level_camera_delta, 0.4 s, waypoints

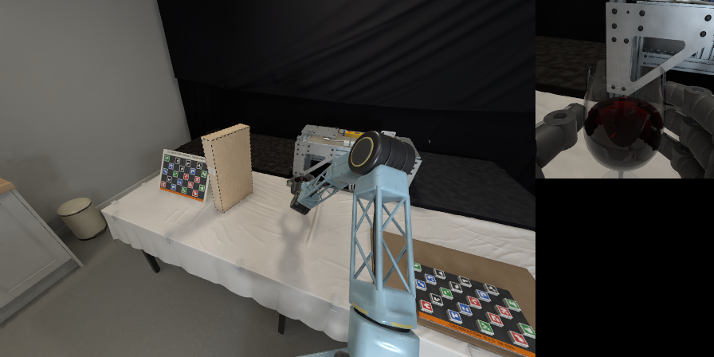R 202 649 958, 16 18 97, 99 0 -16, 75, tips 0 -50 176, 30 42 178, 0 48 178, -30 43 178. Base. Head -8 33. Camera 1588, 0 55 83, 100 0 0

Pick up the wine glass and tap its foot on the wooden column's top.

R476352502500498500485t500513499i500492499m500493500r500491499 B500500500 E501500
